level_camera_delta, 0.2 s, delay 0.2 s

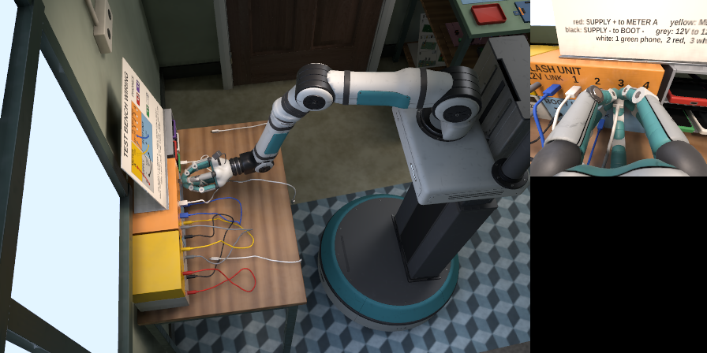R -260 1453 820, -96 7 -27, -11 80 59, 8, tips 0 -11 146, 10 -3 147, 9 12 147, -6 9 146, -13 -4 147. Base. Camera 2360, 0 87 50, 100 0 0

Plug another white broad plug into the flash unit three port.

R491500499500500500492t500513492i481507487m487482487r511484488l520505487 B500500500
